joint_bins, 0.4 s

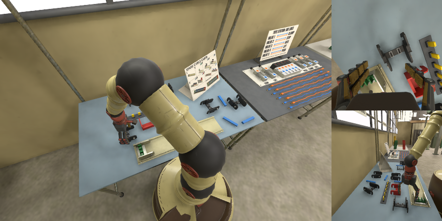R joints -14 10 37 100 0 33 -39, 504 123 918, -1 0 -100, 80 -61 -1, 113. Torso joints 249. Base. Camera 37 150 1731, 48 -35 -81, -59 -81 0

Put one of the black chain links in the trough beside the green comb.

129 148 125 107 128 130 60 239 128 128 128 128
